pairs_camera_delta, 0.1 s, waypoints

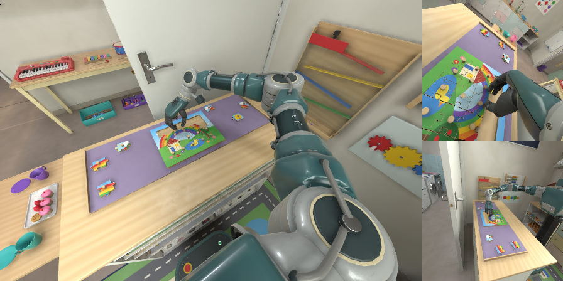R -152 -70 662, 1 63 77, -90 34 -27, 20, tips 15 29 124, 24 64 126, 7 64 125, -9 40 66, -21 39 60. Base. Camera 535, 0 -62 -78

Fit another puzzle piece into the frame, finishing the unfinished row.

position x=-51 y=+14 z=-13 rotation rx=+0.1 ry=+0.3 rz=-1.8 grip=+1 thumb thumb_x=+0 thumb_y=+0 thumb_z=+1 index index_x=+0 index_y=+0 index_z=+0 middle middle_x=+0 middle_y=+1 middle_z=+0 ring ring_x=+0 ring_y=+0 ring_z=+0 little little_x=+0 little_y=+0 little_z=+0 | base forward=+0 left=+1 turn_left=+0.0
